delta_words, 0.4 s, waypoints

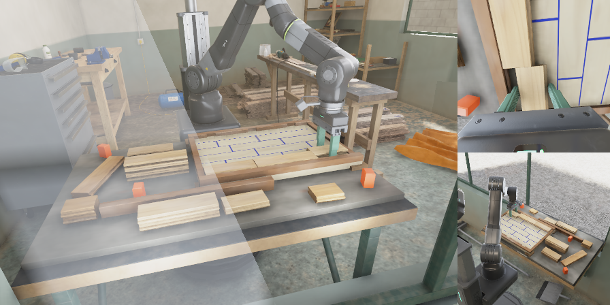R 270 384 785, 0 100 0, -22 0 98, 60. Base. Camera 1226, -2 43 90, 100 5 0

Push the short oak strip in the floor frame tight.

R up 6 away 1 tipnear 3 open 10 B500500500
